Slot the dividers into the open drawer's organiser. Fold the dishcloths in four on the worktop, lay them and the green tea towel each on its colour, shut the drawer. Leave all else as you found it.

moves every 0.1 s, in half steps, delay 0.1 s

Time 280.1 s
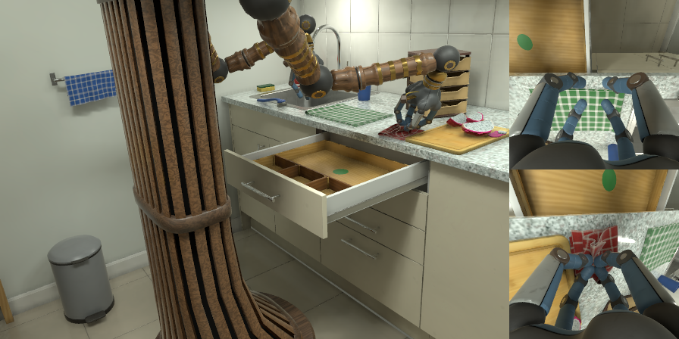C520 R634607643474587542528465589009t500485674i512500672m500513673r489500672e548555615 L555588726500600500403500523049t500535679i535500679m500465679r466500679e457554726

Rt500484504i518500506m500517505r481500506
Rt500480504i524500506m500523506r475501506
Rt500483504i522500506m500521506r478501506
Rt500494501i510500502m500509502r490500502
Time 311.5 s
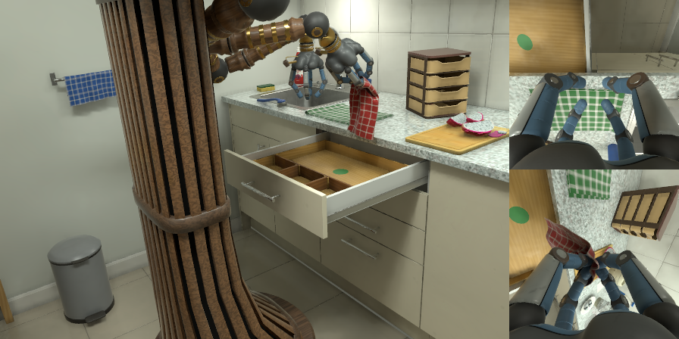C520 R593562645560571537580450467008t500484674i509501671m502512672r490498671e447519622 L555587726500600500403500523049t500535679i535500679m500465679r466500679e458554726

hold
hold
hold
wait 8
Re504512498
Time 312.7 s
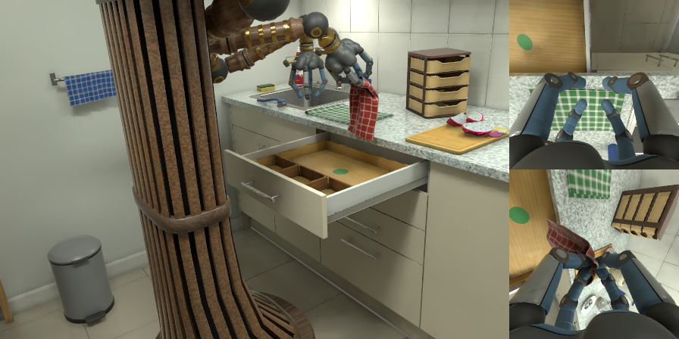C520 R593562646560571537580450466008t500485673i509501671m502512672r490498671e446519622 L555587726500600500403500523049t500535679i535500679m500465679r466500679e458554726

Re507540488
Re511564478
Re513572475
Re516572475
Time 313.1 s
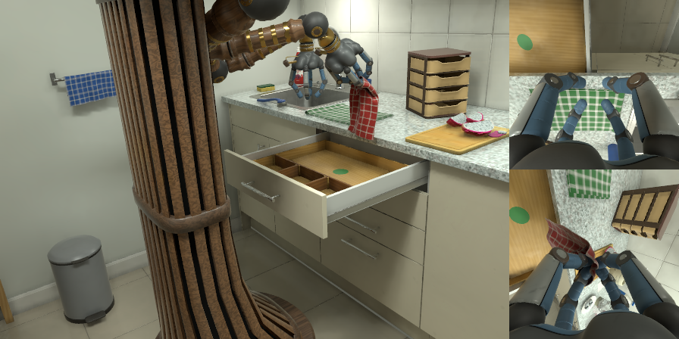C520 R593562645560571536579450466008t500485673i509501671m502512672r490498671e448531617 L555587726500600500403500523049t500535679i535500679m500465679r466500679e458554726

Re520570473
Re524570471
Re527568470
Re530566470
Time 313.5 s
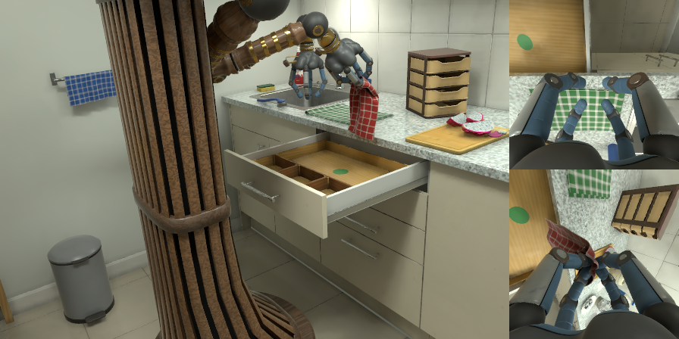C520 R593562646560571536579450466008t500485673i509501671m502512672r490498671e451542612 L555587726500600500403500523049t500535679i535500679m500465679r466500679e458554726

Re532564469
Re535564469
Re538562468
Re541558468
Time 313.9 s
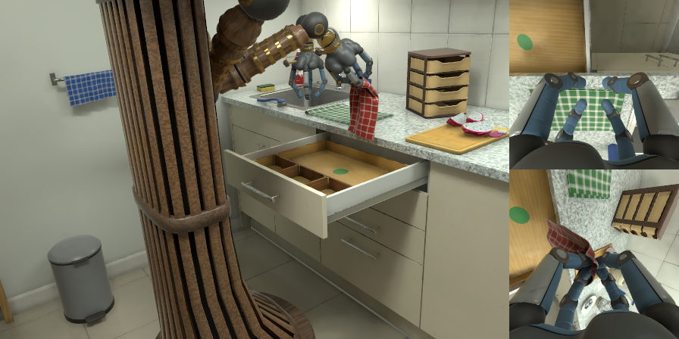C520 R593562646561571536579450466008t500485673i509501671m502512672r490498671e457557605 L555588726500600500403500523049t500535679i535500679m500465679r466500679e457554726

Re544554468
Re544552468
Re546550467
Re548548468
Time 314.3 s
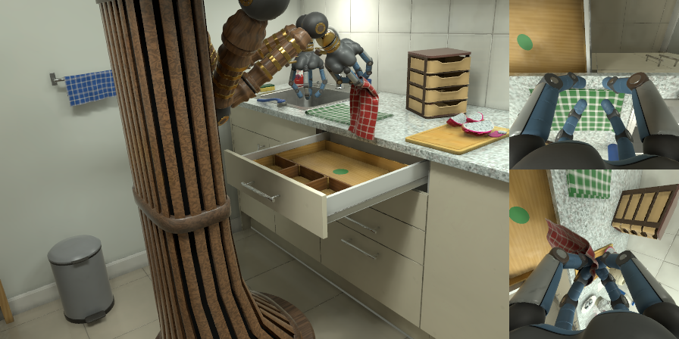C520 R593562645561571536579449466008t500485673i509501671m502512672r490498671e466569597 L555587726500600500403500523049t500535679i535500679m500465679r466500679e457554726

Re548544468
Re551540468
Re551536468
Re550534469
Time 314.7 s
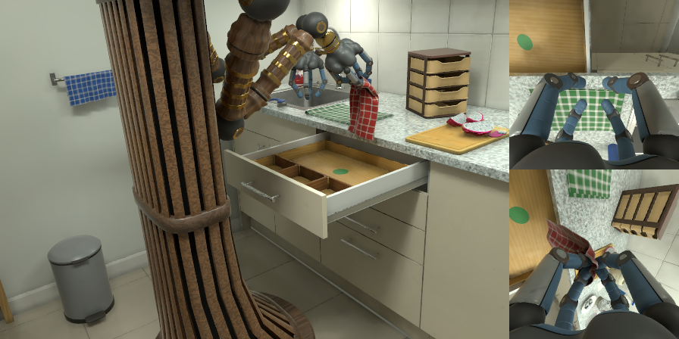C520 R593562645561571536579449466008t500485673i509501671m502512672r490498671e476579589 L555587726500600500403500523049t500535679i535500679m500465679r466500679e457554726

Re548530471
Re547526473
Re546524474
Re544520478
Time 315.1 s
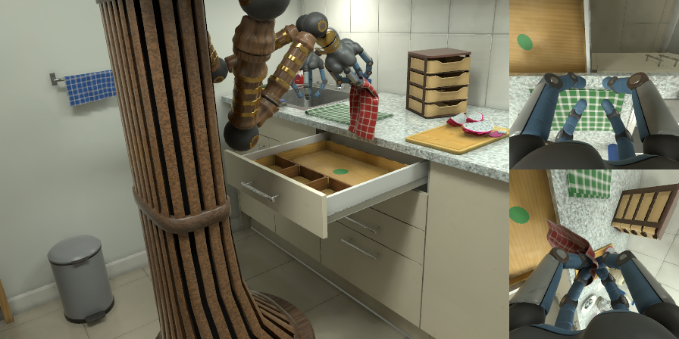C520 R593562645561571536579449466008t500485673i509501671m502512672r490498671e487586582 L555587726500600500403500523049t500535679i535500679m500465679r466500679e457554726

Re541518478
Re540516480
Re536514482
Re535512483
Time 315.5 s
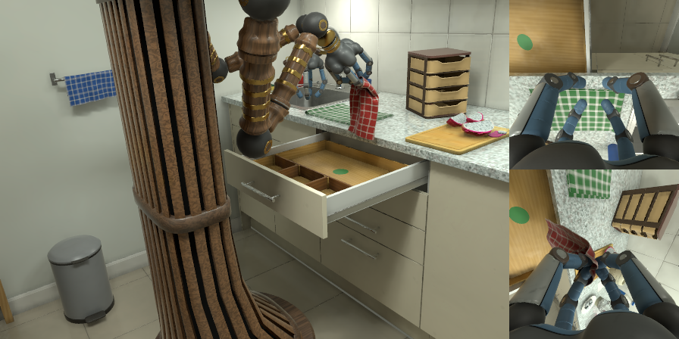C520 R593562645561571536579450466008t500485673i509501671m502512672r490498671e498591575 L555588726500600500403500523049t500535679i535500679m500465679r466500679e457554726

Re532510484
Re529508487
Re527508487
Re527506487
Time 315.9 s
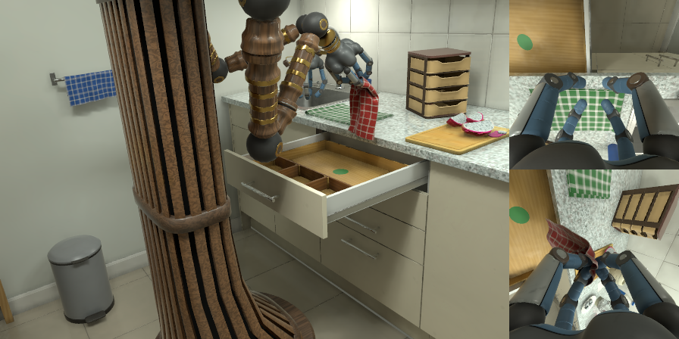C520 R593562645561571536579450466008t500485673i509501671m502512672r490498671e503592572 L555587726500600500403500523049t500535679i535500679m500465679r466500679e457554726

hold
R501500496502500501500
hold
R498498496
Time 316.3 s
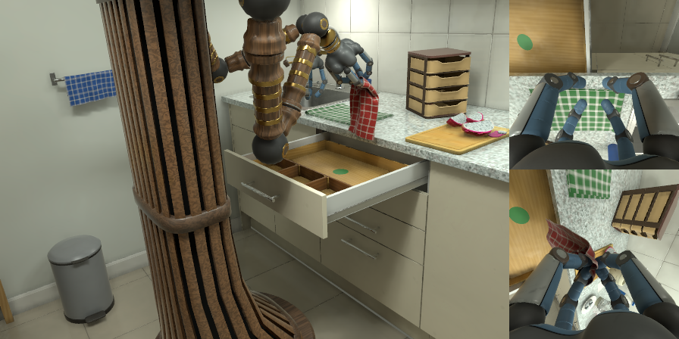C520 R593562645560571537580450466008t500485673i509501671m502512672r490498671e507593570 L555587726500600500403500523049t500535679i535500679m500465679r466500679e457554726

hold
hold
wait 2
R500502497
R500504497
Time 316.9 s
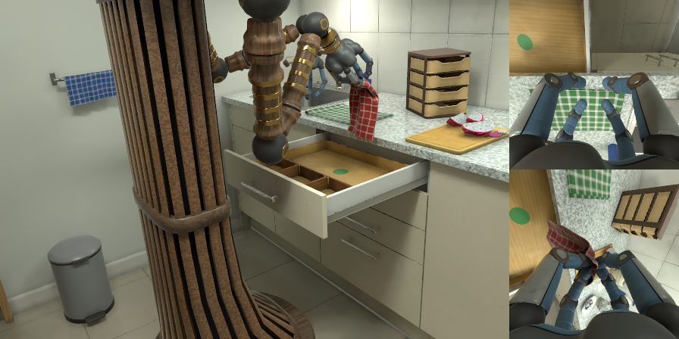C520 R593562645560571537580450466008t500485673i509501671m502512672r490498671e507593570 L555588726500600500403500523049t500535679i535500679m500465679r466500679e457554726

R501510496
R504514495
R505520496499500502500
R507524498
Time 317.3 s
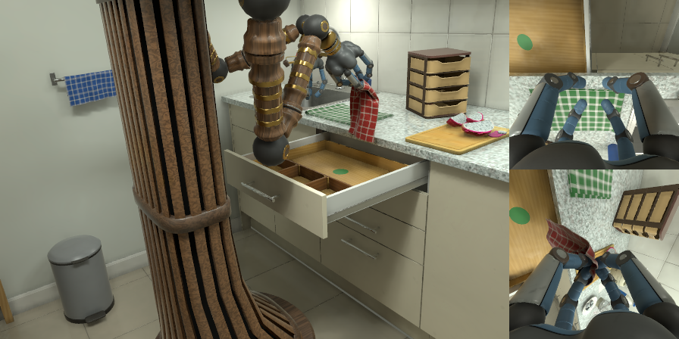C520 R593565645560571537580450466008t500485673i509501671m502512672r490498671e507594567 L555587726500600500403500523049t500535679i535500679m500465679r466500679e457554726

R511528498499498502500
R513532499499498504500
R515532503
R516528505498500503500
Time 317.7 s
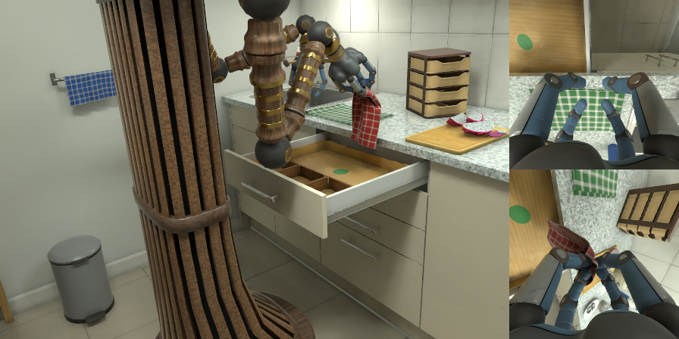C520 R596571646558573536581451467008t500485673i509501671m502512672r490498671e509595564 L555587726500600500403500523049t500535679i535500679m500465679r466500679e457554726

R518526506496500505500
R520522510497498508500
R527518515496498509500
R530514517493500510500
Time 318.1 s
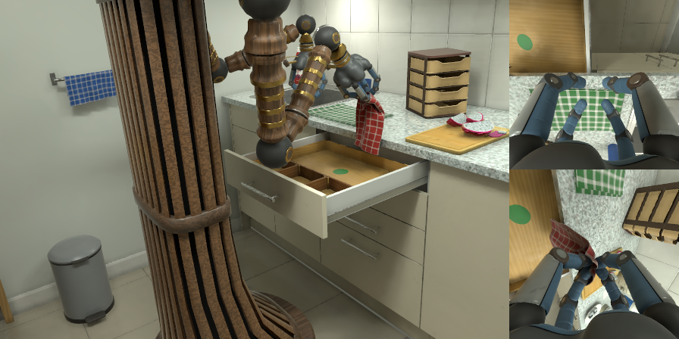C520 R600577648555576535583454468008t500485673i509501671m502512672r490498671e509594566 L555587726500600500403500523049t500535679i535500679m500465679r466500679e457554726

R531512518493502510500
R533512519496500509500
R533512519496500509500
R533514516494500508500
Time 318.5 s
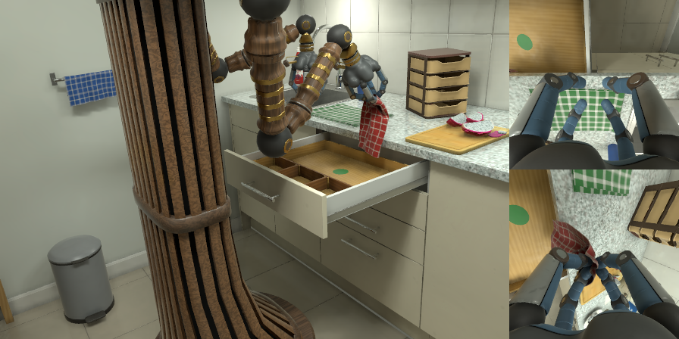C520 R607581652549581531586459471008t500485673i509501671m502512672r490498671e511590578 L555588726500600500403500523049t500535679i535500679m500465679r466500679e457554726

R531514518494500508500
R531514518496500509500
R530514517496500509500
R530516517494500508500
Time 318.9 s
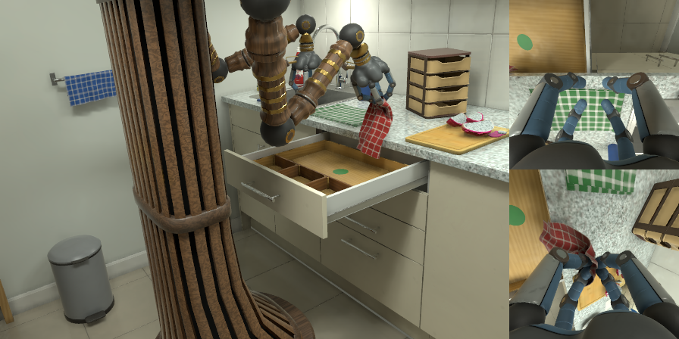C520 R614585657543586527589464472008t500485673i509501671m502512672r490498671e514584589 L555587726500600500403500523049t500535679i535500679m500465679r466500679e457554726

R531516518494500508500
R530514517494500508500
R528516516496500509500
R527518517496500509500
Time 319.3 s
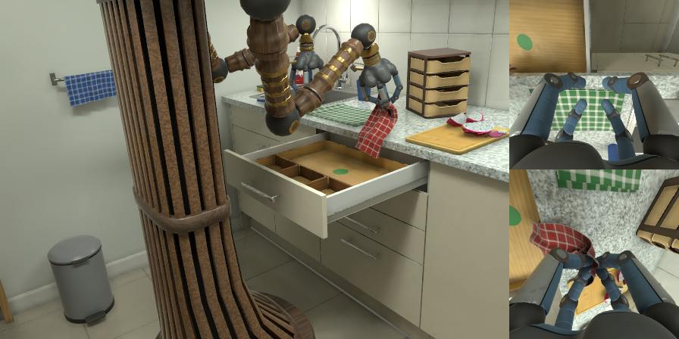C520 R621589661537590523592469474008t500485673i509501671m502512672r490498671e519579597 L555588726500600500403500523049t500535679i535500679m500465679r466500679e457554726

R525520516494500508500
R524520515494500508500
R522522514496500509500
R523524512496500509500
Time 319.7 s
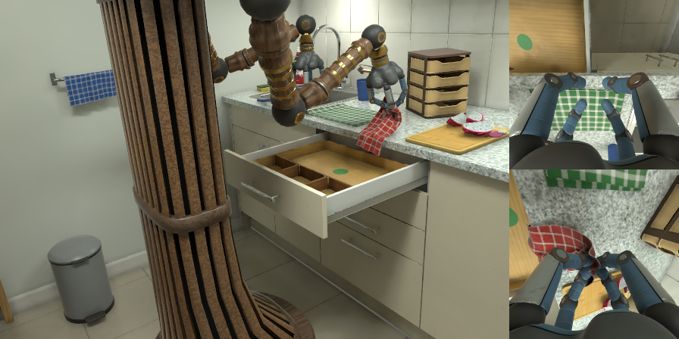C520 R627594665530594518594475475008t500485673i509501671m502512672r490498671e525573604 L555588726500600500403500523049t500535679i535500679m500465679r466500679e457554726

R522528511494500508500
R519528511494500508500
R518528509496500509500e525474523
R517528510497500508500t500519488
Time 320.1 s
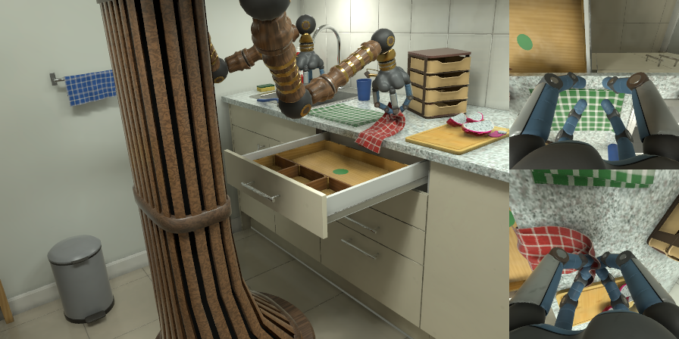C520 R632601669522597513595481476008t500485673i509501671m502512672r490498671e532567609 L555588726500600500403500523049t500535679i535500679m500465679r466500679e457554726

R514524508497500508500
R511520505496500505500i476499481
R508516503498500503500m498472479
R504512501498500503500t500519487i475499481
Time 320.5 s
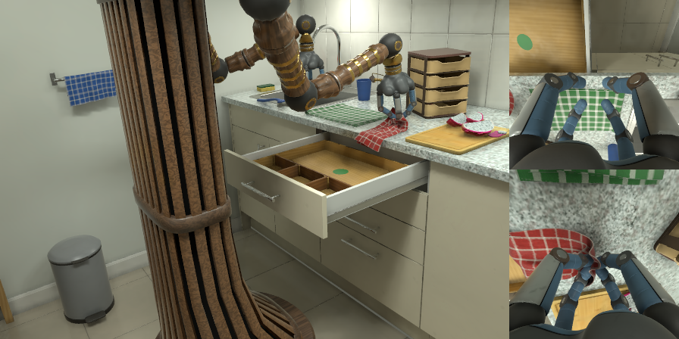C520 R635606670517598511596486477008t500485674i509501671m502512672r490499671e535564611 L555587726500600500403500523049t500535679i535500679m500465679r466500679e457554726

R503508500
R503504500500500503500
R501502498
hold
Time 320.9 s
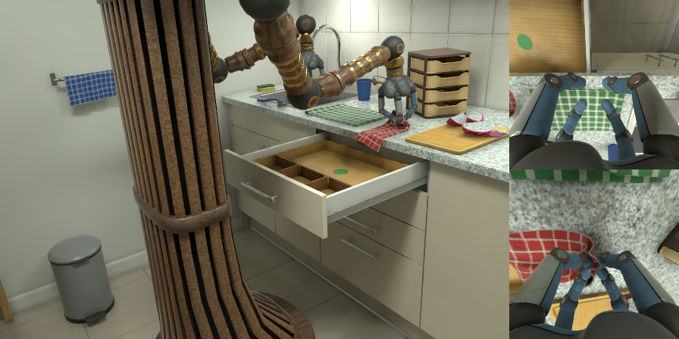C520 R636609671515598510597488477008t500485674i509501671m502512672r490499671e537562612 L555587726500600500403500523049t500535679i535500679m500465679r466500679e457554726

hold
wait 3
Rt500517489i478499484m498475482r523501483
Rt500507496i492499495m498489493r509501494
Rt500491503i513499505m498510504r488502505
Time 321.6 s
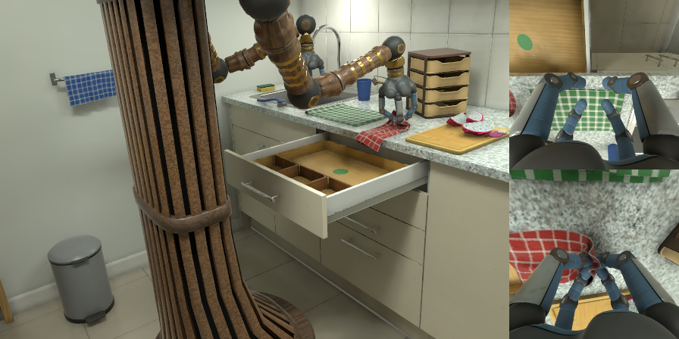C520 R636609671515598510597488477008t500485674i509501671m502512673r490498672e537563612 L555588726500600500403500523049t500535679i535500679m500465679r466500679e457554726

R501496498t500483505i523499507m498520506r478502507
Rt500485505i522500508m499518506r479502508
R501496498t500488502i517500504m500515503r483500504
R500498500498500499500t500496500i506500501m500506501r494500501
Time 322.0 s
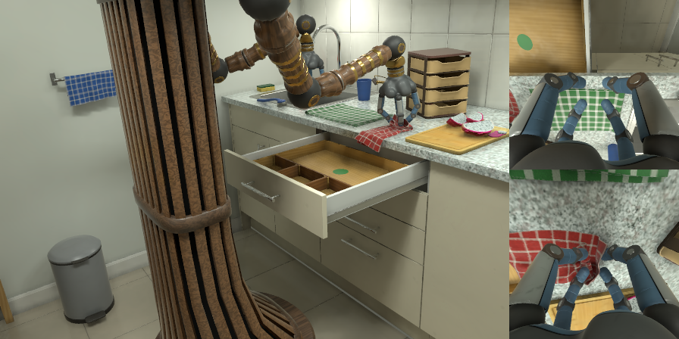C520 R636609671515598510597488477041t500469679i530500679m500530678r470500679e538562612 L555587726500600500403500523049t500535679i535500679m500465679r466500679e457554726

Rt500493500i507500500m500508500r493500500
R500496497t500497500i503500500m500504500r496500500
R500496497t500492500i508500500m500508500r492500500
hold
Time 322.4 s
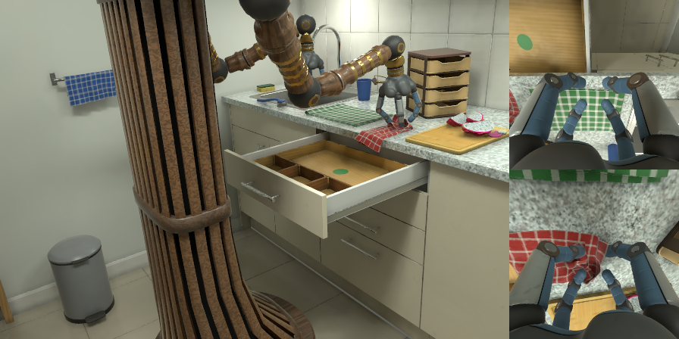C520 R636608672515598509596487477056t500462679i537500679m500538679r463500679e538562612 L555588726500600500403500523049t500535679i535500679m500465679r466500679e457554726

Rt500496500
hold
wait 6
R500494497501500498500
R500490497
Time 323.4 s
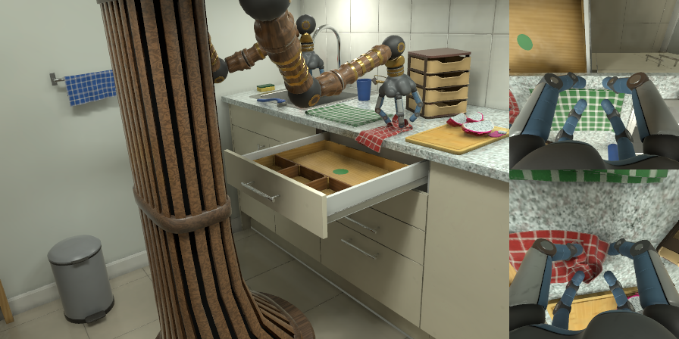C520 R636608672515598509596487477066t500457679i543500679m500543679r457500679e538562612 L555587726500600500403500523049t500535679i535500679m500465679r466500679e457554726

R500482497501500498500
R498474496502500497500
R496464495504500495500
R495460494505502494500
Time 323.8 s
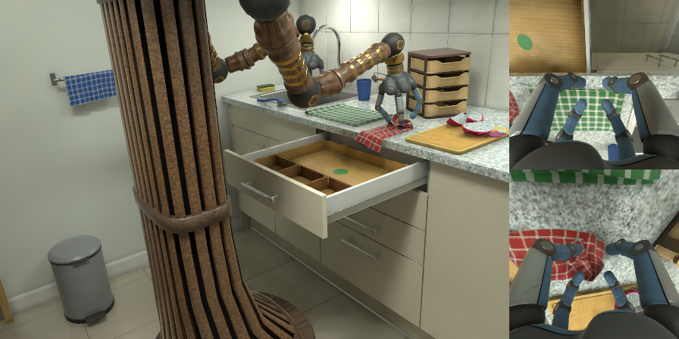C520 R636605672517598510596486477066t500457679i543500679m500543679r457500679e537562613 L555588726500600500403500523049t500535679i535500679m500465679r466500679e457554726

R493460492505502494500
R492466491506500492500
R487478488508500489500
R479488485511500485500
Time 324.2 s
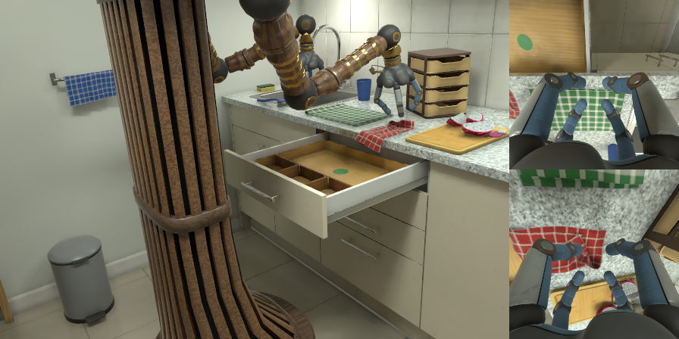C520 R635597671522597514595482475066t500457679i543500679m500543679r457500679e534564612 L555587726500600500403500523049t500535679i535500679m500465679r466500679e457554726

R468492479510500483500
R461494472511500481500
R455496467511500481500
R450496466512500484500e450552436
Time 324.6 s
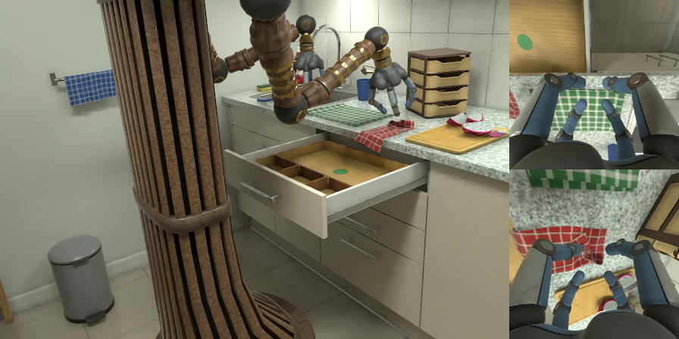C520 R629595667534591521592471474066t500457679i543500679m500543679r457500679e524574603 L555587726500600500403500523049t500535679i535500679m500465679r466500679e457554726

R448498467512500484500
R446498465510500483500
R449500465510500483500
R450500466510500483500
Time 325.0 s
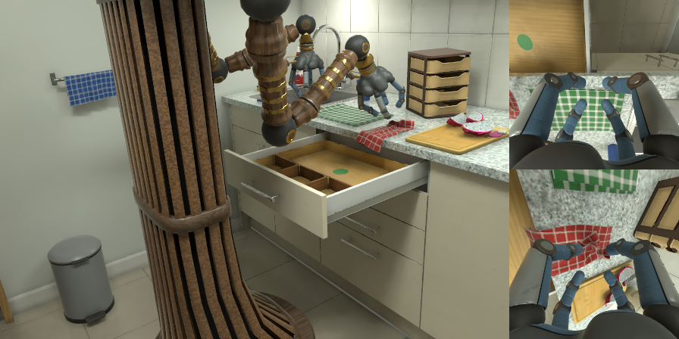C520 R618594661546584529588462471066t500457679i543500679m500543679r457500679e514587585 L555587726500600500403500523049t500535679i535500679m500465679r466500679e457554726

R454502469510500483500
R456504472512500484500
R458506472512500484500
R460508473511500481500
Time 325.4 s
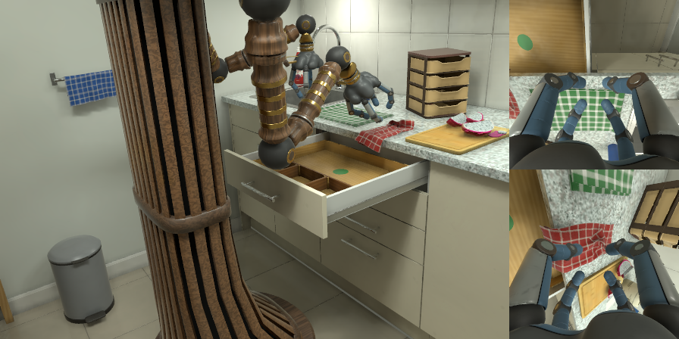C520 R607594654558573536581452466066t500457679i543500679m500543679r457500679e512597554 L555587726500600500403500523049t500535679i535500679m500465679r466500679e457554726

R460512473511498481500
R459518475512498484500
R462520474512500484500
R463522476511500481500e539490402
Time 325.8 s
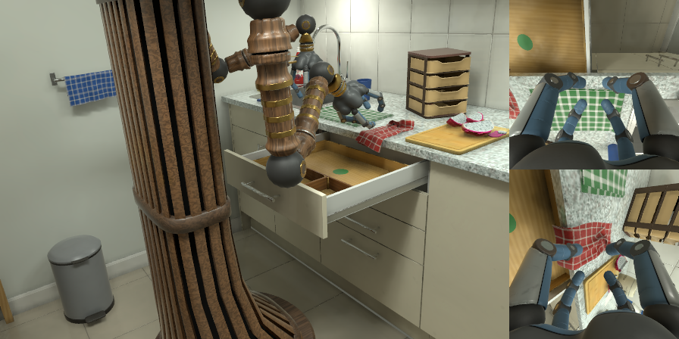C520 R599596650567562541575445463066t500457679i543500679m500543679r457500679e517599534 L555587726500600500403500523049t500535679i535500679m500465679r466500679e457554726

R465524477511500481500e538486411
R469526478510498483500e531484424
R473526480510498483500e523486438
R476526482513500482500e519486450
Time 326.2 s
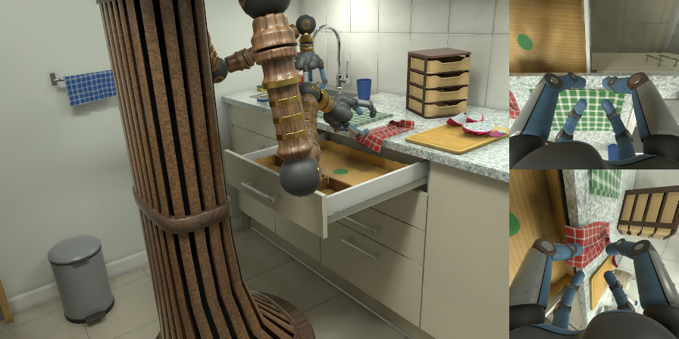C520 R592601645574549546566438458066t500457679i543500679m500543679r457500679e524596514 L555587726500600500403500523049t500535679i535500679m500465679r466500679e457554726

R479530485513500482500e515488459
R482536487510500483500e512488467
R485540487510500483500
R485538489509500484500
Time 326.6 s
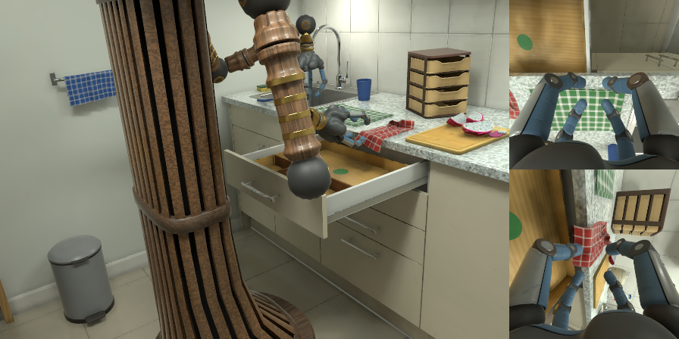C520 R587608642581532550556433452066t500457679i543500679m500543679r457500679e528593503 L555587726500600500403500523049t500535679i535500679m500465679r466500679e457554726

R487536491508500486500
R490532493508500489500
R495526494506498492500
R498520496505500494500
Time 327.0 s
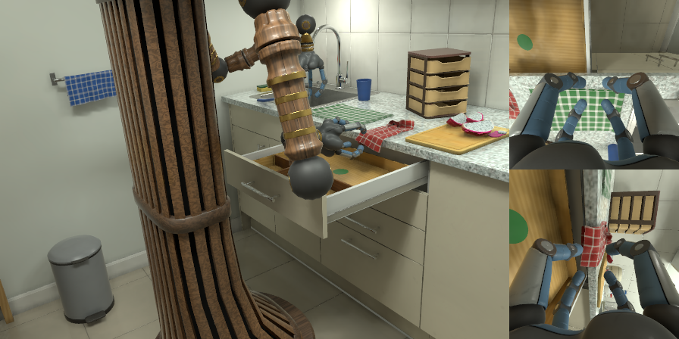C520 R585615641583521551550431448066t500457679i543500679m500543679r457500679e528592501 L555587726500600500403500523049t500535679i535500679m500465679r466500679e457554726

R498514496504500495500
R498508496
hold
hold
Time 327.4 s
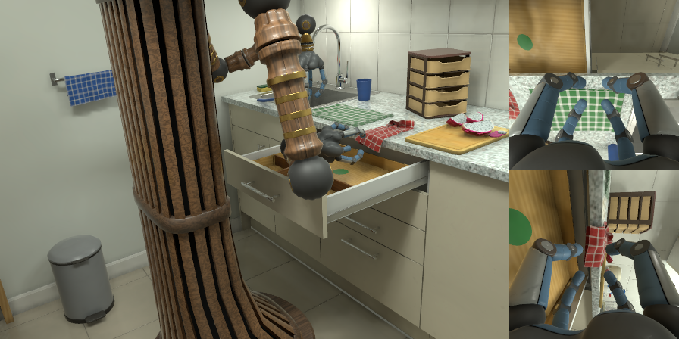C520 R585618641584517552548431446066t500457679i543500679m500543679r457500679e528592501 L555588726500600500403500523049t500535679i535500679m500465679r466500679e457554726

hold
R501500498t500494500i505500500m500506500r494500500
R503502500t500489500i511500500m500511500r489500500
R503504502t500486500i514500500m500514500r486500500
R503506502501500498500t500491500
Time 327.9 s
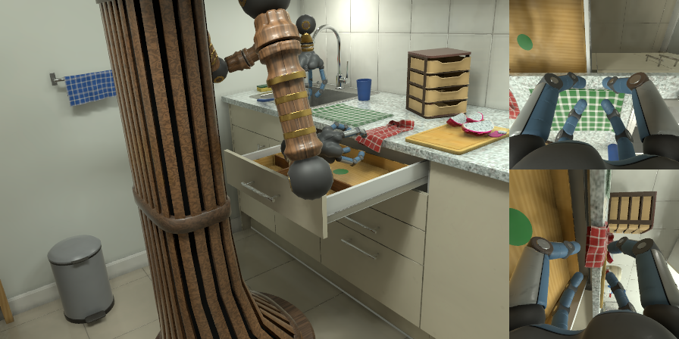C520 R585619641584517552548431446082t500449679i550500679m500550679r450500679e528592501 L555587726500600500403500523049t500535679i535500679m500465679r466500679e457554726

R505506504
R505504504500500500500
R506506502
R508506503
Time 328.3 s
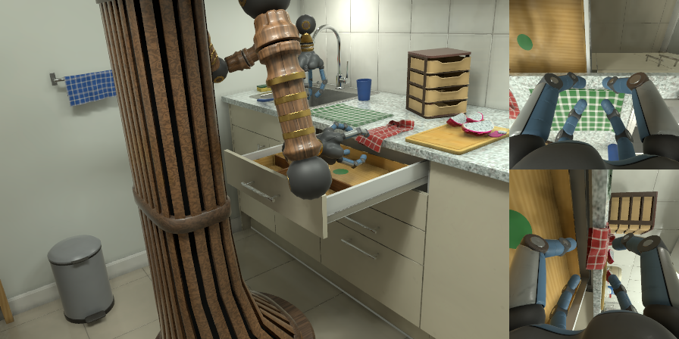C520 R586620642584517552548430446096t500442679i558500679m500558679r442500679e527593502 L555587726500600500403500523049t500535679i535500679m500465679r466500679e457554726

R508504503e505504511
R508502503
R508504503
R508502503
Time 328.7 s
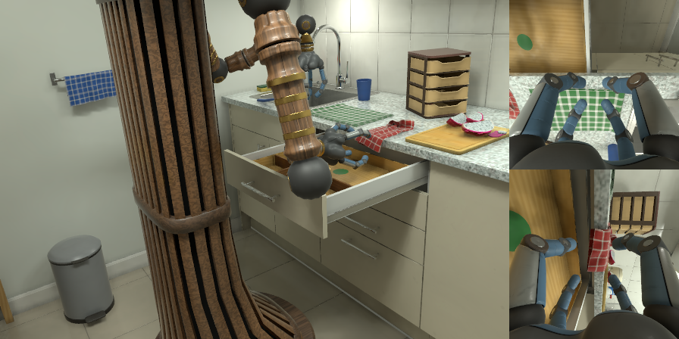C520 R589622644584517552548430446096t500442679i558500679m500558679r442500679e528593504 L555588726500600500403500523049t500535679i535500679m500465679r466500679e457554726

R506500505
R508498506
R509498504
R508498503
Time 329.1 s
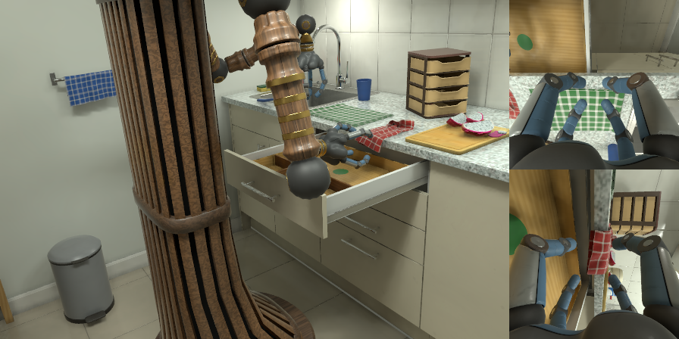C520 R590622645584517552548430446096t500442679i558500679m500558679r442500679e527594505 L555587726500600500403500523049t500535679i535500679m500465679r466500679e457554726

R508498503
R508498503
R509500504
R509500504
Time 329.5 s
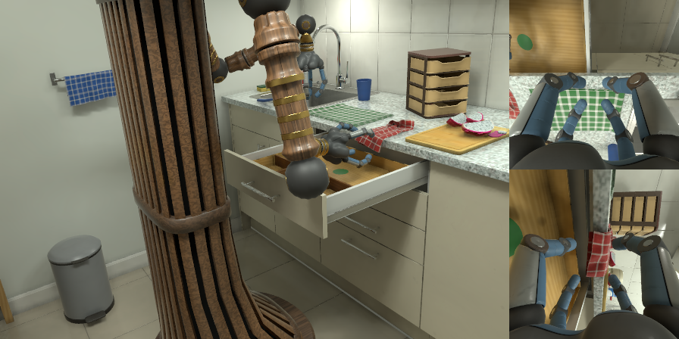C520 R592622647584517552548430446096t500442679i558500679m500558679r442500679e527594507 L555587726500600500403500523049t500535679i535500679m500465679r466500679e457554726

R510498503
R508498503
R508498503
R508500503
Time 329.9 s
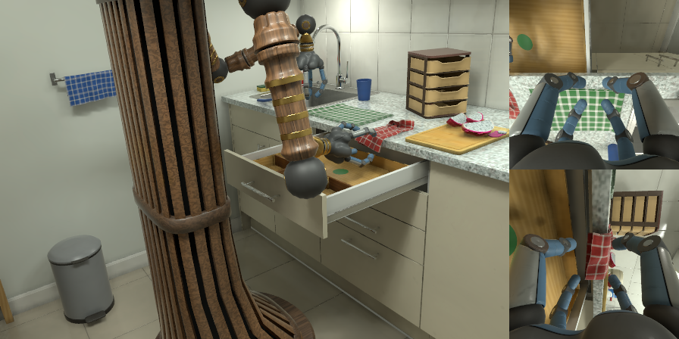C520 R594622648584517552548430446096t500442679i558500679m500558679r442500679e526595508 L555587726500600500403500523049t500535679i535500679m500465679r466500679e457554726

R509500504
R510498503
R509498502
R508498503
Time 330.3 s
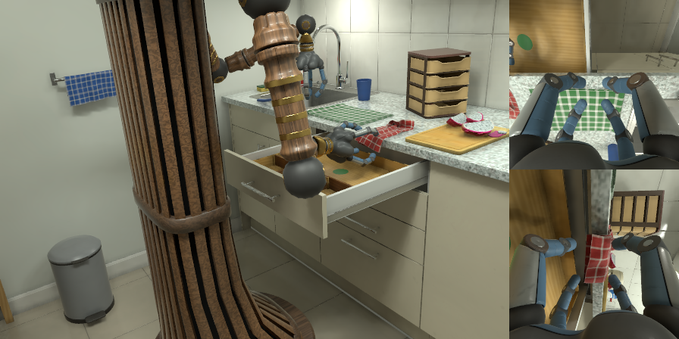C520 R597622649584517552548430446096t500442679i558500679m500558679r442500679e525595510 L555588726500600500403500523049t500535679i535500679m500465679r466500679e457554726

R509498504
R509498504
R508498503
R508500503
